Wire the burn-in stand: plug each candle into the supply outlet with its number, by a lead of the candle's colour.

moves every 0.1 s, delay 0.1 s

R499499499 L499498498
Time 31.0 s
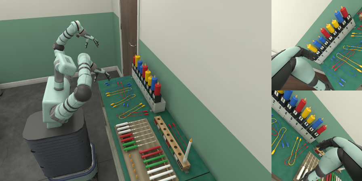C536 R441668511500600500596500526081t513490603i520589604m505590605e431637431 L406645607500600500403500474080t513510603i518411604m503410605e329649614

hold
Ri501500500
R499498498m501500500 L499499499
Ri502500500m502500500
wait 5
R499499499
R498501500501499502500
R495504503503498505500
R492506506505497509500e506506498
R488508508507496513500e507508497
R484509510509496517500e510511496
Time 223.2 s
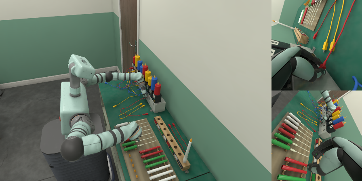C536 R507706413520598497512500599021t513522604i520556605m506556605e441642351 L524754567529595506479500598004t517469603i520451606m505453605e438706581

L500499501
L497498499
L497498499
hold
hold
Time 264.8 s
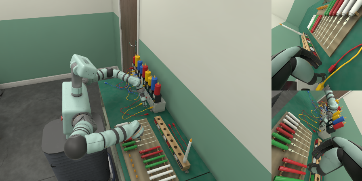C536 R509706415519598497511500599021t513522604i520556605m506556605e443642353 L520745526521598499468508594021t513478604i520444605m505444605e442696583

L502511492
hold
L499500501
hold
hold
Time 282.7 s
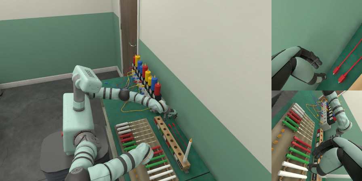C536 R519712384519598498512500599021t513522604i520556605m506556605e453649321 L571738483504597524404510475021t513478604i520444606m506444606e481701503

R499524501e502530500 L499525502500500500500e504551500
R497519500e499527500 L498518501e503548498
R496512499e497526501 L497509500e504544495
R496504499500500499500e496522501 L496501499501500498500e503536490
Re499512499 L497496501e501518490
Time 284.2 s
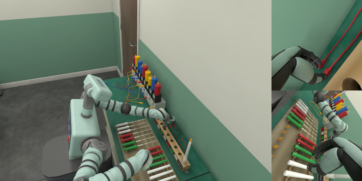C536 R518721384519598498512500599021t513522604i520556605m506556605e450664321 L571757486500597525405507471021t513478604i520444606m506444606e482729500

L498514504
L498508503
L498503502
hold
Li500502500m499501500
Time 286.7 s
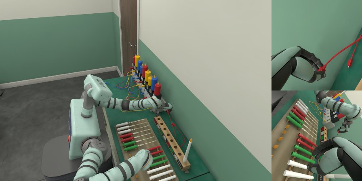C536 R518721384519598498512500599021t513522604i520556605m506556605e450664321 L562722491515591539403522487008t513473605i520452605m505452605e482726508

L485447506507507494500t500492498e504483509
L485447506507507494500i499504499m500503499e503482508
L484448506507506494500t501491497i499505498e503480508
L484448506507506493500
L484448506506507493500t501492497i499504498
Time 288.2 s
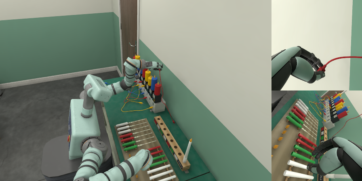C536 R518721384519598498512500599021t513522604i520556605m506556605e451664321 L540636501565558550424555534007t512472604i520453605m505452605e482686523

L483449507504507491500t502485495
L482452507504507491500t502484495i499508497m499507497
L481456508504506492500t502485495
L475470510503506495500t502486495i498507497m499506497
L467489510503505498500t502487496i498506498e491497516
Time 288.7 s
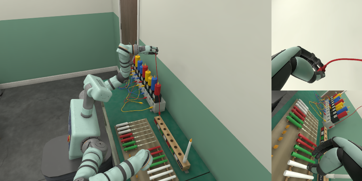C536 R518721384519598498512500599021t513522604i520556605m506556605e451664321 L531610505578544545438562547007t512472604i520453605m505452605e477671525

L461504512504504501500t502488496m500505498e490504523
L458514512504504503500t502487496e488507526
L456518512503503504500e488508525
L455518512504503504500
L455519512504504504500t501488496
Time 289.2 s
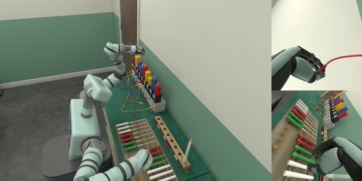C536 R518721384519598498512500599021t513522604i520556605m506556605e451664321 L507616511581542541441556558007t512472604i520453606m505452605e469672540

L456519512504504505500t501489497i499506498
L456519512504503505500t501490497
L455519512504503504500i499505498m500505498e465504532
L456519512504503504500e464506529
L457519512503504504500t501490497m500504498e465509526
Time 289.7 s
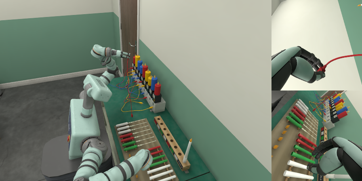C536 R518721384519598498512500599021t513522604i520556605m506556605e451664321 L486626517581543540442548565007t512472604i520453605m505452605e455673555

L465523512502504505500t501491497e470514522
L478528512502504507500t501490497e479521519
L494536512500505509500e491532513
L510542512498506511500t502487496i499506498m499506498e504543509
L517545511497507512500t502486495m499506497e509545503
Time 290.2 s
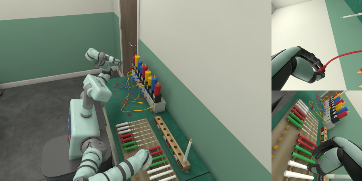C536 R518721384519598498512500599021t513522604i520556605m506556605e451665321 L475643523579551534443540572007t512473604i520453605m506452605e441684566

R499499500 L518546511497507512500i499507497m499507497e510548500
L518546511498506512500t502486496e509548497
L518546511498506511500e506547494
L518546511498507511500t502485495e498545495
L519546511499506512500
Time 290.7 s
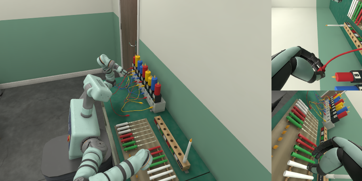C536 R518721385519598497512500599021t513522604i520556605m506556605e451664321 L485670529570568521446532578007t512472604i520453605m505452605e446710565

L519546512500506512500t502486496i499506498m500506497
L519546511499507511500t502487496
L519546510499506511500t502488496
L519546511500506511500t501489496i499506498m500505497
L519546511501507511500t501490497i499505498m500505498
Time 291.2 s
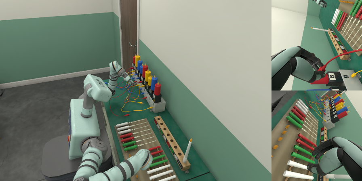C536 R518721385519598497512500599021t513522604i520556605m506556605e451664321 L496697535555582512450522584007t512472604i520453605m505452605e443731561

L519546511501507511500m500504498
L519546510501506511500t501488496i498506498m499506497
L519546510501506511500t502487496e498513493
L519546511502506511500e501510492
L519546511502506511500t502486496
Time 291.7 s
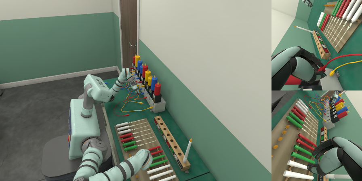C536 R518721385519598497512500599021t513522604i520556605m506556605e451665321 L507724541538592506458511590007t512472604i520453605m505452604e441743555

L519544510502506510500e507505492
L519543510503506509500i499507497
L517538509503504507500
L515531507502502504500t502488496i499506498m500506498
L512521505501501502500t502489496i499505498m500505498
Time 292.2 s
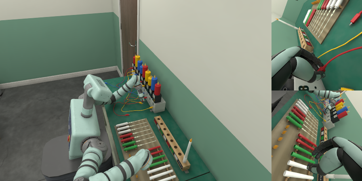C536 R518721385519598497512500599021t513522604i520556605m506556605e451664321 L517749546522597507467501594007t512472605i520453605m505452604e445746550

L508512503
L504505501t501490497e508504490
Lt501492498i499504499m500504498e505503493
L499499500t501490497i498505499m500505498
Lt501489497
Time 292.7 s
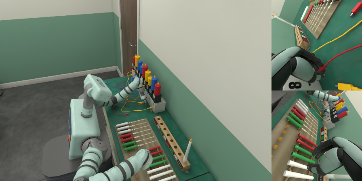C536 R518721385519598497512500599021t513522604i520556605m506556605e451664321 L520755547521598507468500595008t512473604i520453605m506452605e449748545

L499498500
Lt501490497m499504498
Lt501491498i500504498
L500497500t501493498m499503498
Li500503499m500503499
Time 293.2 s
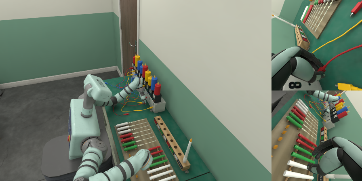C536 R518721385519598497512500599021t513522604i520556605m506556605e451664321 L520755547521598507468500595008t512473605i520453605m505452605e449748545

L500497500t501493498
Lt501491498
Li499504498m499504498
L500499500t501493498
L504499501500499499500t501494498i499503499
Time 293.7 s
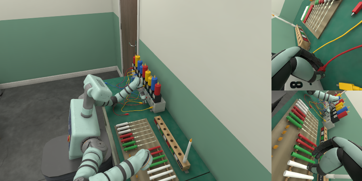C536 R518721385519598497512500599021t513522604i520556605m506556605e451664321 L521754547521598507468500595008t512473605i521453605m505452605e449748546

L507498501500498499500m500503499
L509497501501498499500t501492498i499504499
L509497502501498499500t501490497i499505498m500504498
L507498502t501489497m500505498
L505498502t502487496i499506498m500506497
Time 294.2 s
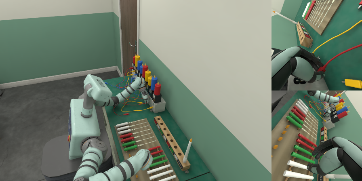C536 R518721385519598497512500599021t513522604i520556605m506556605e451664321 L526754548522597508465500594008t512473604i520453605m505452605e453746543

L503498502t502483494i498508497m500508496
L502498501500500499500
L503498501500502499500t502483494
L503499502500504500500
L501499502500503500500t502481493i498510496m498509496
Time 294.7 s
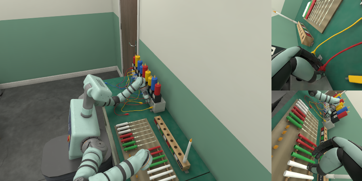C536 R518721384519598497512500599021t513522604i520556605m506556605e451664321 L528754549522597508467500595007t513472604i520453605m506452604e455744543

Lt501479492i498511496
Lt501476490i497512495m499511495
hold
L501499501500501500500t502471486i496515493m499513492
L502499502500504500500t505462476i496521489m498519488
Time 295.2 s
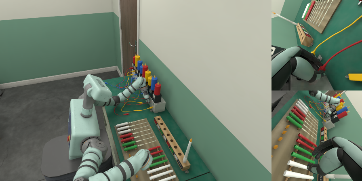C536 R518721384519598497512500599021t513522604i520556605m506556605e451664321 L528754549523597507469500595006t514471604i519452605m506453605e455744543

L503499503500505499500t505461475i496523488m499520487
L504499504501505497500t504461475i497524487
L504500505502505496500
L504500504501503497500
L504499503501501498500
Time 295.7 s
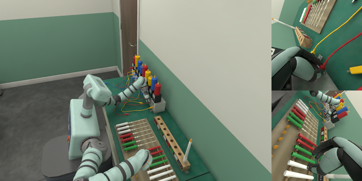C536 R518721384519598498512500599021t513522604i520556605m506556605e451665321 L530754550527596506477500597005t516470604i520452606m505453604e457742543

hold
L504499503500500499500t504461474i495524488m499519488
hold
hold
L500499501
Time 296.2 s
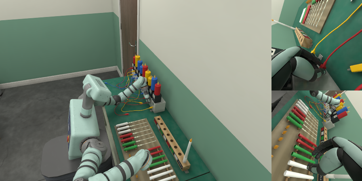C536 R518721384519598498512500599021t513522604i520556605m506556605e451665321 L530754550528596506478500598005t518469603i521451606m505453604e458742542

L497499499
L497499499
hold
hold
Lt502469483i496518492m500515492
